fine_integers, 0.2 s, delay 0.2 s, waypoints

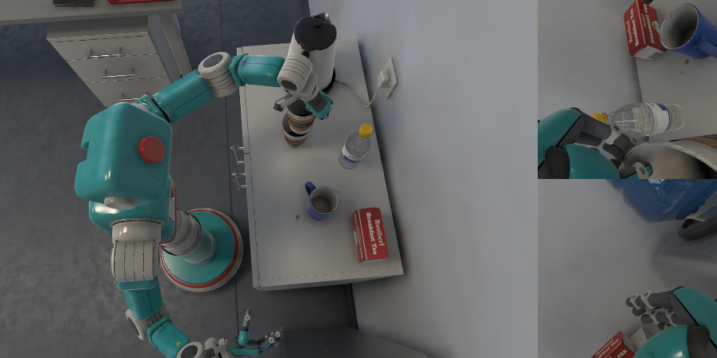R 295 -294 238, 59 80 11, 81 -58 -10, 63, tips 10 -8 81, 14 69 82, 3 70 83, -8 70 80, -19 69 68. L 459 169 243, 9 32 -94, -70 70 17, 0, tips 10 -25 81, 14 -35 83, 3 -34 82, -8 -31 81, -18 -31 73. Camera 307 -246 1018, 3 31 -95, 100 -9 0
29461,-29388,23758,-15640,-6986,-16596,6340,983,-761,8133,1394,6941,8211,259,6984,8272,-829,7005,8028,-1857,6864,6761,45937,16876,24315,-10804,27005,3883,0,1008,-2492,8137,1381,-3457,8270,292,-3425,8246,-780,-3142,8064,-1793,-3129,7252

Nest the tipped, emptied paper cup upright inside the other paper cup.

29488,-29467,23724,-15636,-6995,-16603,6340,982,-761,8133,1394,6941,8211,259,6984,8273,-830,7005,8029,-1857,6864,6762,45589,18123,24193,-9926,27350,4286,0,1109,-3192,7937,1319,-2811,7982,262,-3303,8148,-753,-2992,7997,-1785,-3127,7252
